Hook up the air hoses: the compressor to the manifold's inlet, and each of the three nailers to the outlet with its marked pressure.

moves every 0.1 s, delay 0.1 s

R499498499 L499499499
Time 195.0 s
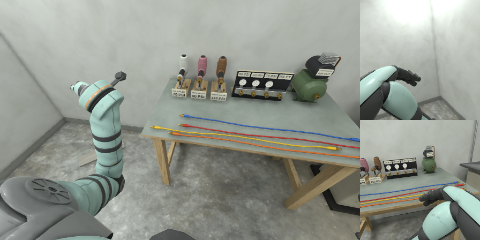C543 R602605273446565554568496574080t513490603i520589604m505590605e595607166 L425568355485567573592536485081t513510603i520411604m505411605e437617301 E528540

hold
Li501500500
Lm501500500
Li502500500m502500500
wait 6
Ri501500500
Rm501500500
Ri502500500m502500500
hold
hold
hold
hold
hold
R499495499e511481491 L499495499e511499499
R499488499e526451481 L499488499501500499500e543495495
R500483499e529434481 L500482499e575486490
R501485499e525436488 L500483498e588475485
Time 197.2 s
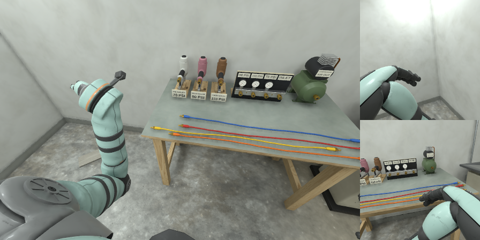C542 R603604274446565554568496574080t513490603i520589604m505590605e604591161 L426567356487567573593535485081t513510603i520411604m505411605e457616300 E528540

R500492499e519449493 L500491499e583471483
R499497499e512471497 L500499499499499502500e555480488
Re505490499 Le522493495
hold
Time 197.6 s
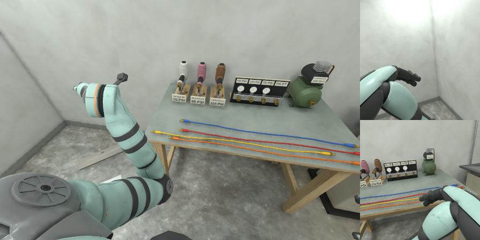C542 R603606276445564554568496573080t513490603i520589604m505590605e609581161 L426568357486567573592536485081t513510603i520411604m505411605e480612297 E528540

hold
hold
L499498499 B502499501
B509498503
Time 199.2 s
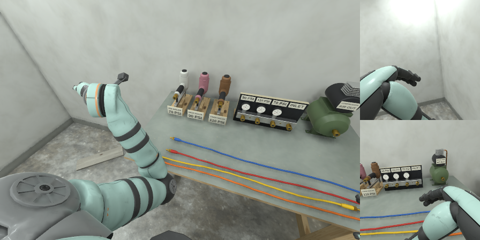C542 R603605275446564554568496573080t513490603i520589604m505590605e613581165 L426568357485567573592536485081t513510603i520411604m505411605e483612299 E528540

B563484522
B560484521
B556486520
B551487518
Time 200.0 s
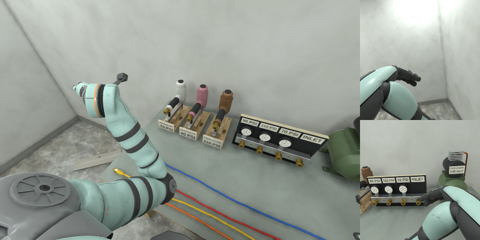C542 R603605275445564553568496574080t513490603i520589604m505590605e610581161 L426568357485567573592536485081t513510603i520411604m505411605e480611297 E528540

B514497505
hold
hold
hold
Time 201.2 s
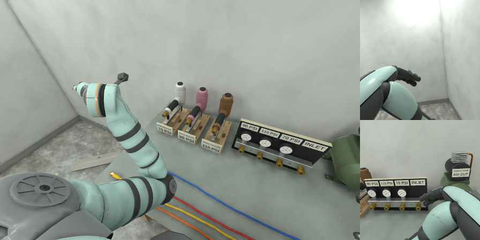C542 R603605275446564554568496574080t513490603i520589604m505590605e610581161 L426568357485567573592536485081t513510603i520411604m505411605e481611297 E528540

E452514
E421523
E402528
E404527
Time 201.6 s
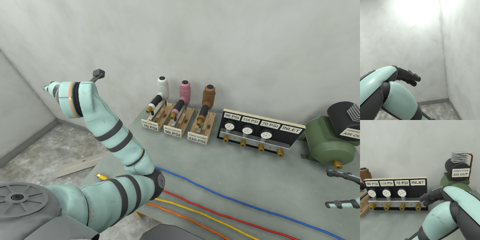C546 R590604299435564540550496587080t513490603i520589604m505590605e622579188 L399566339469567568593536506081t513510603i520411604m505411605e466610292 E515544

E426521
hold
hold
hold
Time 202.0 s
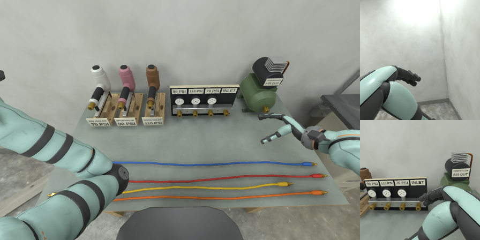C551 R565602324426564519521496598080t513490603i520589604m505590605e628578228 L370565305450567555587536534081t513510603i520411604m505411605e448608280 E498549

hold
hold
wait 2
R502500499502500498500t500504501i500492501m500495500 L499501501498503502500t500496501i500508501m500505500
R506502499504500495500t500510501i500487501m500489500 L499504504495506503500t500490501i500513501m500511500e490510489
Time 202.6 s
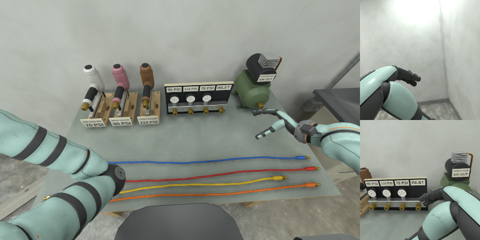C551 R564602325426565518520496598080t513490603i520589604m505590605e628578230 L370565304450567555587537534081t513510603i520411604m505411605e447609279 E497549

R510503499505500492500t500511501i500486501m500488500 L499506506493509505500t500489501i500514501m500512500e482515483
R512504500507500490500t500513500i500489500m500488500 L498508508491511507500t500487500i500511500m500512500e479518478
R513506500508500490500t500511500i500489500m500488500 L499511508490513507500t500489500i500511500m500512500e477518475
R514507499507500489500t500512500i500489500m500488500 L501512508489514506500t500488500i500511500m500512500e476516473
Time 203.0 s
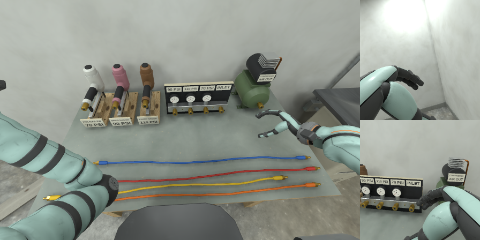C551 R569605325434572524519484597058t513503605i520573606m505576605e627579226 L370568308452569553586548516059t513497605i520427606m505424605e438616270 E497549

R516508498506500488500t500513500i500489500m500488500 L502513508489513506500t500487500i500511500m500512500e477513472
R516508498506501489500t500511500i500495500m500489500 L503514508490513506500t500489500i500505500m500511500e477512470
R516509498506501489500t500509500i500494500m500495500 L504515506489513505500t500491500i500506500m500505500e476510470
R516509497506501488500t500503500m500496500 L504516506489513504500t500497500m500504500e475507471
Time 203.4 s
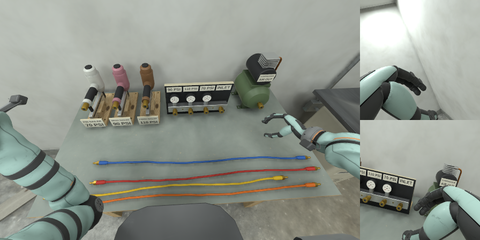C551 R577609326447579532516472595033t513516605i520562606m505562605e626580222 L371575312455574550582556490033t513484605i520438606m505439605e428622257 E497549

R514507497504501490500t500499500i500498500m500499500 L503514506491512504500i500501500m500501500e476505474
R511505498503501493500t501509498i500494499m500493499 L502510504493509503500t501491498i500506499m500506499e479502479
R506502499502501496500t500502500i500500499m500499500 L501505502496505501500t500499500i500501500m500501500e487500488
Rt500508499i500496499m500496499
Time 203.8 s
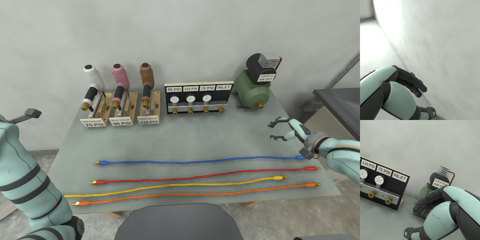C551 R583613325459583537513464593023t513521604i520557605m505557605e625582218 L373581314458578547576558471023t513478604i520443605m505442605e419623248 E497549

Rt499497500i500502500m500502500 Li500498500
R499499500
Rt500496501
hold
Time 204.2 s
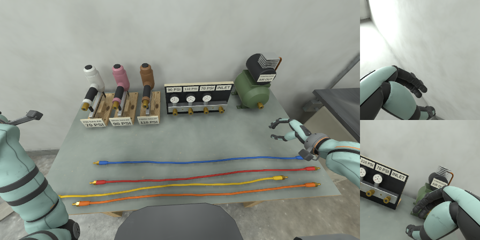C551 R583613325459583538513464593024t513521604i520557605m505558605e624583218 L373581314459578547576558470026t513480605i520442605m505441605e419623248 E497549

R499497499 L499498498
L498498498
R499497499
hold
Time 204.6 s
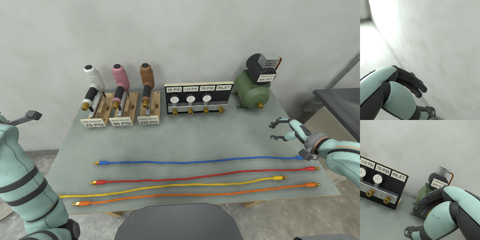C551 R583613325459583538513464593026t513520605i520558605m505559605e625582218 L373581314459578547576558470026t513480605i520442605m505441605e419623248 E497549

hold
hold
L500500500499501501500
L504509501495505502500
L509526501487513502500e490503474
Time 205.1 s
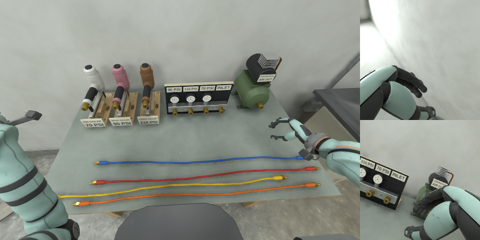C551 R583613325459583538513464593026t513520605i520558605m505559605e625582218 L373582314459578546575558468026t513480605i520442605m505441605e419623246 E497549

L516545499478522503500e483502457
L525564491470530503500e481499442
L533579477465535499500e480492431
L539585459463538495500e480484427
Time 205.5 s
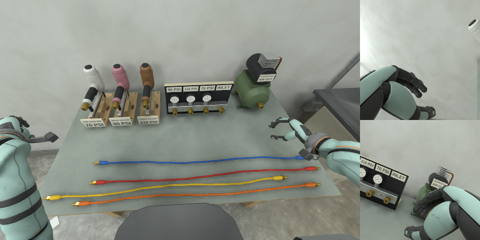C551 R583613325459583538513464593026t513520605i520558605m505559605e625582218 L383606311468591527552541425026t513480605i520442605m505441605e411622222 E497549

L542582443464537490500e482477429
L541571435467532487500e485473438
L536552438474525486500e488473451
L526534450481517488500
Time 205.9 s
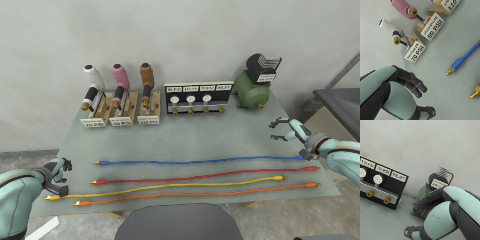C551 R583613325459583538513464592026t513520605i520558605m505559605e625582219 L401639286486599490508491401026t513480605i520442605m505441605e405612195 E497549

L514517471489509492500
R499499501 L505505490
hold
L500499501499500499500
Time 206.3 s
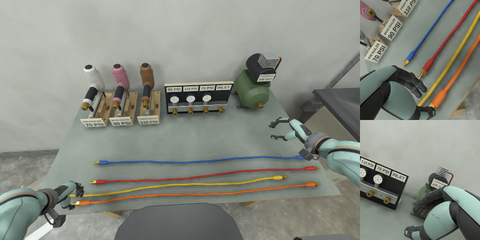C551 R583612325459583538513464592026t513520605i520558605m505559605e625582219 L407646275493597478495478403026t513480605i520442605m505441605e404608190 E497549

hold
R500499500500500499500
R505501499501500496500e497504496
R515507497503501490500e490514489
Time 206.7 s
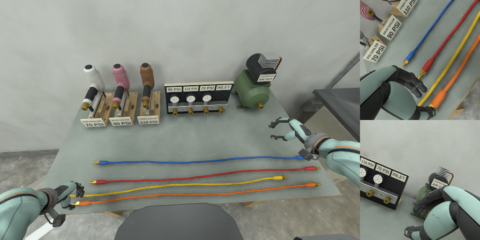C551 R584613325460584538512464592026t513520605i520558605m505559605e624583218 L407646275494597478495477403026t513480605i520442605m505441605e404608191 E497549

R528515494504503483500e481525481
R540523487503504475500e471533473
R550531477500505469500e461537468
R554538466495507466500e453536466
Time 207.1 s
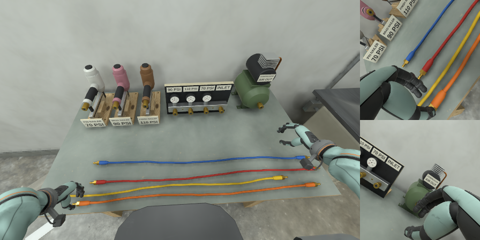C551 R599622321489589543504457590026t513520605i520558605m505559605e612596207 L407646275494597478495477403026t513480605i520442605m505441605e404609191 E497549

R553542455489507466500e447533467
R546542447485505469500e446527471 L499499500
R536537447483504476500e451520478
R523528457485503483500e462513486
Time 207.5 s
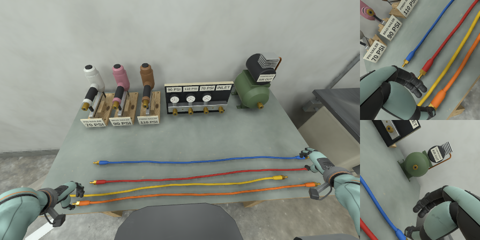C551 R622640300534590527494473596026t513520605i520558605m505559605e591607195 L407646275494597478495477403026t513480605i520442605m505441605e404608191 E497549

R512516474490501490500e477507493
R505506490
hold
hold
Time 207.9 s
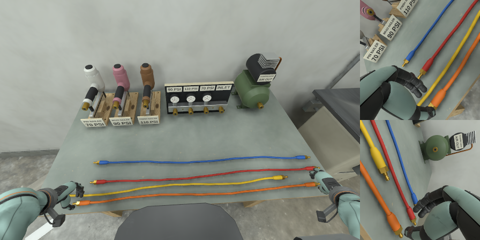C551 R627646290546587516493486599026t513520605i520558605m505559605e585609192 L407646275494597478495477403026t513480605i520442605m505441605e404608191 E497549

hold
hold
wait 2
R500500501
hold
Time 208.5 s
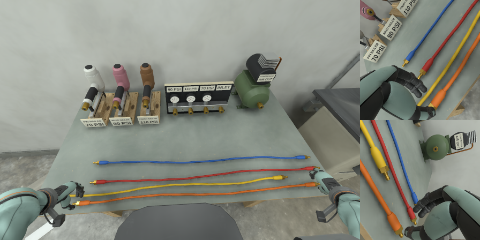C551 R627646290546587516493486599026t513520605i520558605m505559605e585609193 L407646275494597478495477403026t513480605i520442605m505441605e404608191 E497549

R500499501
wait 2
R501501502498500503500 L501502500502499501500
R501504502497500506500 L502505499505498502500
R502506503496499509500 L502507499508497503500
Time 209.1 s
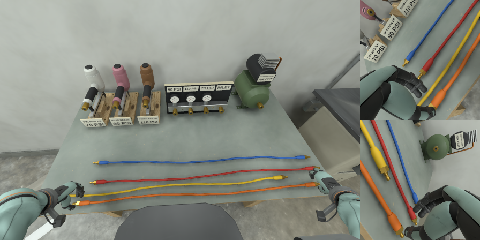C551 R628647290543589514493487599026t513520605i520558605m505559605e588608193 L407647275493598480496480402026t513480605i520442605m505441605e407609188 E497549

R503509504494499512500 L503509498510496504500
R503510504494499514500 L504511497511495505500
R503509504495499513500 L503512498511495505500
R503510503495499511500 L502512499508496504500
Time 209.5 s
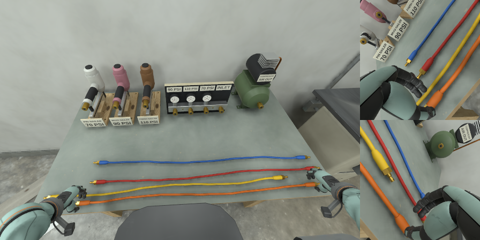C551 R628652291526596508494494600026t513520605i520558605m505559605e598604198 L408652274488599495503495400026t513480605i520442605m505441605e420608180 E497549

R502511502496499508500 L500512499506497503500
R501511502498499504500 L499512500
R501510502 L497511500
R500506501
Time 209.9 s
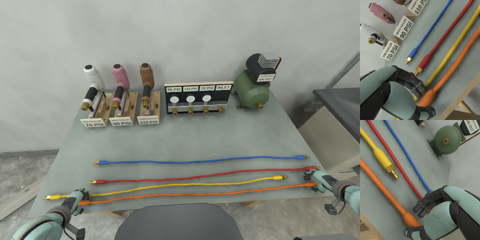C551 R629657292516599503492498600026t513520605i520558605m505559605e601603201 L408657274484599501507503400026t513480605i520442605m505441605e424608179 E497549

L499501501500500500500
hold
Lt499500500
Rt500504499i500498500m500498500 Lt500496500i500502500m500503500
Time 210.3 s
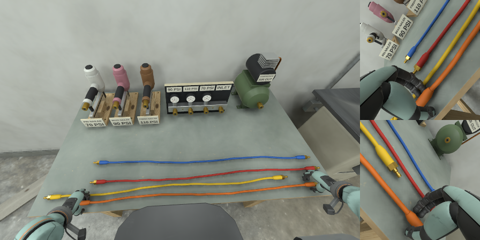C551 R629658292516599503492498600025t512520605i520558605m505559605e601604201 L408658274484599502507503400026t513480605i520442605m505441605e424608179 E497549

Rt500507499i500496500m500496500 Lt500494500i500505500m500505500
Rt500506500m500496500 Lm500505500
Ri500496500m500495500 Lt500494500i500505500m500505500
Rt500503500i500495500m500495500 Lt500494500i500505500m500505500
Rt500504500 Lt500494500i500505500m500505500
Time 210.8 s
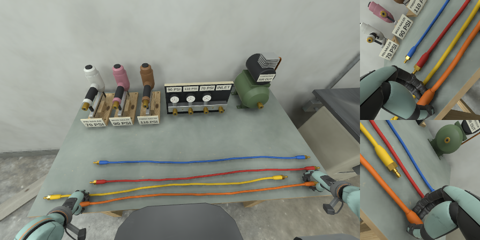C551 R629658292516599504493497600016t512526605i520556605m505554605e601604201 L408658274484599502507503400017t512477605i520447605m505447605e424608179 E497549

Rt501500500i500495500m500501500 Lt501493500i500505500m500505500
R500501500i500494500m500501500 L499502501t501496499i500501500m500501500
Ri500494500 Lt501489496i499504498m500504497
Ri500493500 Lt502482493i499507497m500507496
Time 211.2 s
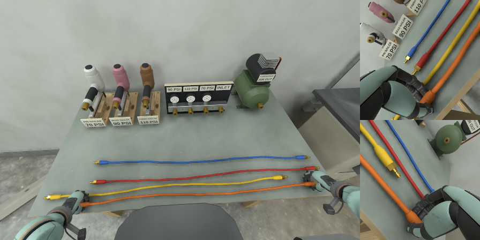C551 R629658292516599504493497600015t513525605i520553606m505554605e601604201 L408658274484599502507503400014t512475606i520449606m505450606e424608179 E497549

Rt500502500i500496499m500499500 Lt503478492i498510496m499509495
Rt500509497i499493497m500496498
Rt501517495i498491496m500493497
Rt502520492i498488495m500491496
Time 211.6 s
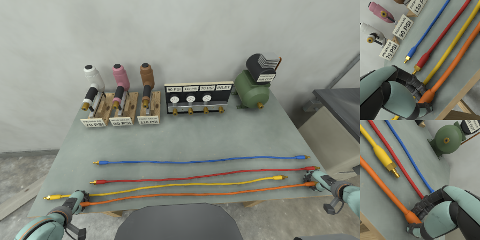C551 R629658292516599504493497600012t513527604i521551606m505552605e601604201 L408658274484599502507503400011t512473604i520450605m505450605e424608179 E497549

Rt502519493
Rm499492497 L499501500
Ri497489496
hold
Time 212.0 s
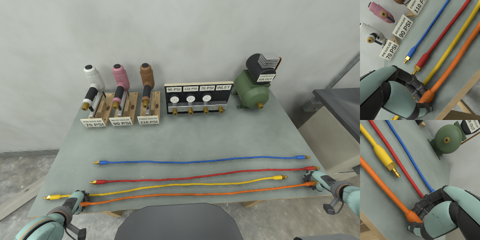C551 R629658292516599504493497600011t513528604i521550606m506552605e601604201 L408658274484599502507503400011t512473604i520449605m505450605e424608179 E497549

hold
hold
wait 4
R500500500 L499500500
R500495500 L499495500
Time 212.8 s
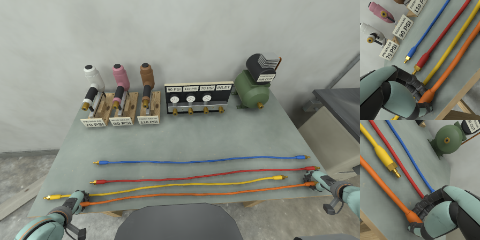C551 R629658292515599504492497600011t512528604i520551606m505552605e601604201 L408658274484599502507503400011t512473604i520449605m505450605e424608179 E497549

R499488501500499499500 L500488501500502501500
R498478504500495497500t503513496i499492497m500495498e507493498 L501479504500505503500t501486496i499507498m500506498
R497472506500492496500e511489499 L501473507500508504500
R496474507500492496500e512488500 L501475508500508504500
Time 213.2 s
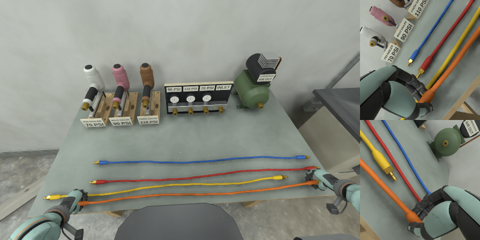C551 R628651293518598505487498599011t513527604i520551606m505552605e604600200 L408651275481598503501503400011t512473605i520449605m505450605e420607179 E497549

R497479506501493496500i498491497e510490500 L501480506499507503500t501485495m500507496
R498488504501495498500t502516495i498490497m500494498e505495500 L500489504499504502500t501483494i499509497m500508496
Rt502518493i498489496m500493497 L500496502t502482494i498510497m500509496
Rt501519493i498488496 Lt502481493i498510496
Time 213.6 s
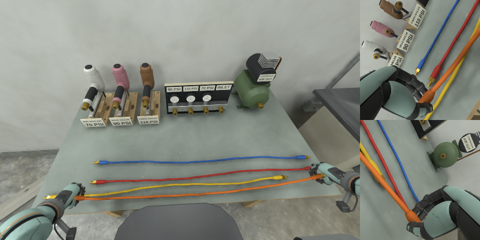C551 R628644295522597507479497598011t514527604i520551606m505551605e607598200 L409644277477597504493502400011t512473605i520449605m505450605e416607180 E497549

hold
Rt501518493m499493497
hold
L499500501
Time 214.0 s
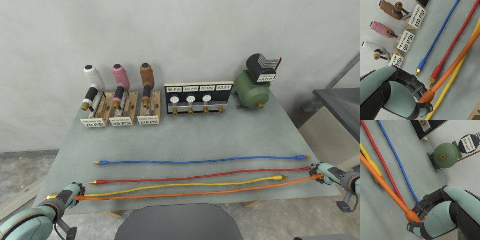C551 R628644295522597507479497598011t514528604i521551606m506551604e607598200 L409644277477597504493502400011t512473605i519449605m506450605e416607180 E497549

L499500502
hold
hold
hold
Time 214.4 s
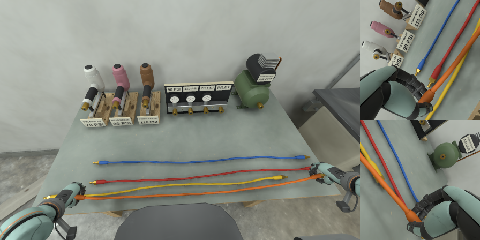C551 R628644295522597507479497598011t514528604i521551606m505551604e607598200 L409645278477597504493502400011t512473605i519449605m506450605e416607180 E497549

R495497502500497499500 L498498504500504501500
R489495505500493497500 L496496507501508502500
R482493508501488495500 L494495510501511504500
R478492509502485494500 L494494514501514505500
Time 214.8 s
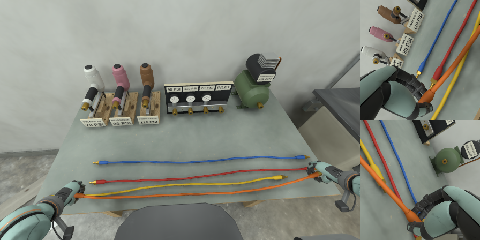C551 R623643297525596511468498595011t513528604i521551606m505551604e607597200 L407643280474596507482503402011t512473605i519449605m506450605e410606182 E497549

R476491510502484494500 L494493515501515505500
R476491511502483495500 L494492514501515505500
R476491511503483496500 L495492514501515505500
R476490511504483497500e504499506 L497491515502515505500e476490513
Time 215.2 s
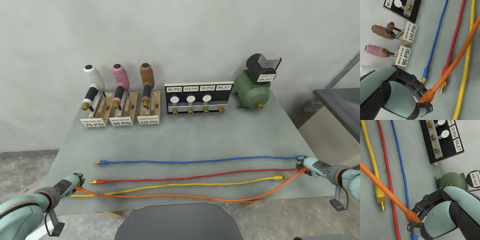C551 R613639302529593521445498584011t513528604i520551606m505551604e610595202 L405640287469594515460502408011t512473605i519449605m506450605e396601188 E497549

R475490511505483498500 L499491515503515504500e479490512
R475489512507484499500 L501490514504515503500
R476489512507484501500 L504489514505515503500
R476489512507484501500 L505489514505515502500
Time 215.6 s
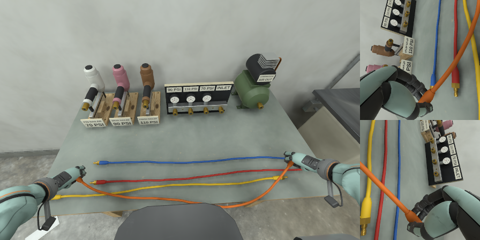C551 R602635307524590537426492567011t513528604i520551606m505551604e612595205 L406637293469591528440504420011t512473605i519449605m506450605e387597193 E497549

R476489512508484501500 L506489514506516502500
R476488512508484502500 L506489514506516502500
R474489513507484502500 L507489515505515502500
R471491514506483501500e502508519 L508489516505515501500
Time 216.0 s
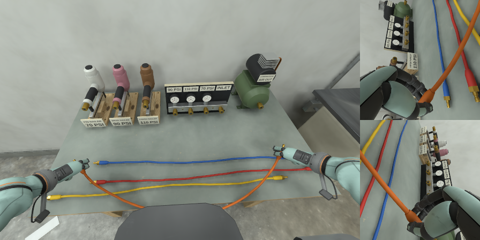C551 R591631313511585551412484545011t513528604i521551606m505551604e614596210 L409632300474587543422507437011t512473605i519449605m506450605e378590200 E497549

R467494516505483501500 L511489517505516500500
R462496518504483502500 L513489518504516500500
R458498518502483502500 L517489520503516500500e486490531
R456500518501484502500 L521489522502516499500
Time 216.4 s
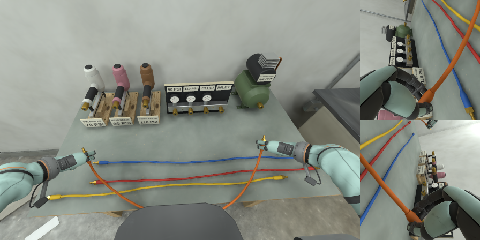C551 R574629320495582557404480520011t513528604i520551606m505551604e615600223 L416627308485584553409510459011t512473605i519449605m506450605e371583212 E497549

R454502519500484502500 L524489523501516498500
R454503519499485502500 L526489524500516498500
R454503519497487502500e486512544 L530490526499516497500
R454504519495489501500e482511546 L533491527497515497500
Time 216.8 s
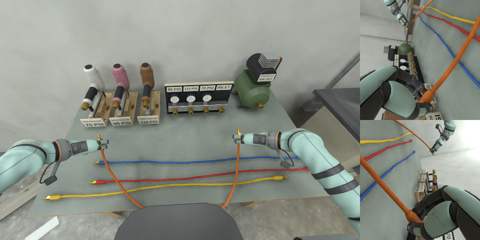C551 R553631329481582553402478498011t513528604i520551606m505551604e611605242 L428623319501584555403513482011t512473605i519449605m506450605e368583230 E497549

R454505520493491500500 L535493528493512496500
R454506520491494500500 L537495529491509496500
R455508520489496499500 L537497528489507496500
R456508521487498498500 L537500528487505496500
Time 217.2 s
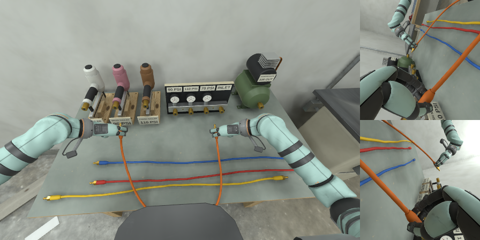C551 R532635338476589539403478491011t513528604i520551606m505551604e601607263 L444622332513590542402517495011t512473605i519449605m506450605e375587254 E497549

R457509524486498497500 L535501531486503497500
R461510526487498497500 L530503533486502498500
R471508526490499497500 L521504530489502499500
R482507524492500497500 L512504525492501500500
